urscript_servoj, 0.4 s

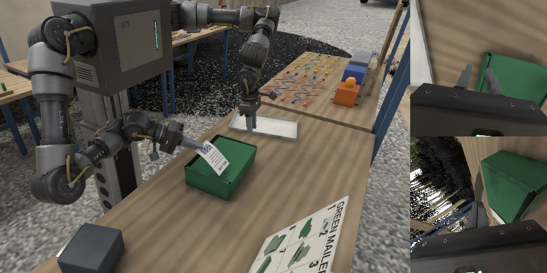R joints 24 33 -95 137 67 -47 -80, 407 -72 973, 79 48 -37, -43 1 -91, 0. L joints 91 27 -110 112 -70 -16 -5, 493 188 941, 17 0 -99, 3 -100 0, 32. Torso joints 818. Base. Camera 784 -698 1483, -41 73 -54, 86 50 2
servoj([0.4207, 0.5706, -1.6508, 2.3974, 1.1709, -0.8120, -1.3946]) # right
rq_move(255) # right
servoj([1.5936, 0.4705, -1.9233, 1.9607, -1.2290, -0.2796, -0.0800]) # left
rq_move(180) # left
set_torso([0.818])
set_base([0.000, 0.000, 0.0000])

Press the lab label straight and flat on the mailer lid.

servoj([0.3431, 0.2803, -1.5210, 2.2392, 1.1906, -0.8781, -1.5727]) # right
servoj([1.5921, 0.4702, -1.9237, 1.9581, -1.2277, -0.2799, -0.0823]) # left
set_base([0.000, 0.000, -0.0001])
